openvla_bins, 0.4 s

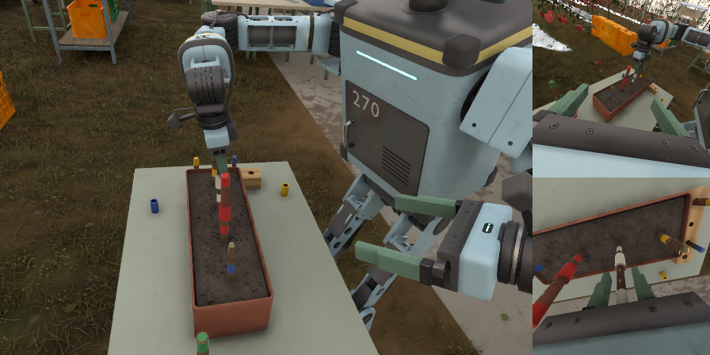R -103 -23 804, 8 78 62, -22 -59 77, 36. L 153 60 428, -75 -13 65, 63 -42 65, 110. Base. Camera 706, 9 -80 -59

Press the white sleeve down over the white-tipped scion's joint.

128 129 129 128 128 128 34 128 128 128 128 128 128 255 128 128 128
